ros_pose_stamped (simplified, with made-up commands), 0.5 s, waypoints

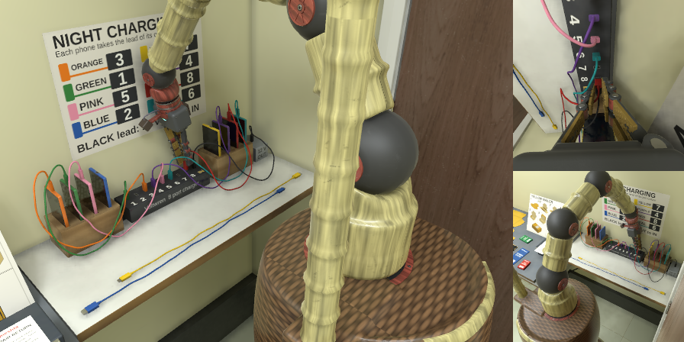R 670 -117 90, 5 -23 -97, 100 0 5, 14. Base. Camera -239 533 695, 60 -62 -51, -72 -70 0
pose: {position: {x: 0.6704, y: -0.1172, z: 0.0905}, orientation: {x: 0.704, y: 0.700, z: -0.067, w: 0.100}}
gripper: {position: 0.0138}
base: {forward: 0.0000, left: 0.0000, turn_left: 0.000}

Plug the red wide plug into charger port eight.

pose: {position: {x: 0.6699, y: -0.1166, z: 0.0776}, orientation: {x: 0.704, y: 0.700, z: -0.067, w: 0.100}}
gripper: {position: 0.0080}
base: {forward: -0.0002, left: 0.0001, turn_left: 0.000}
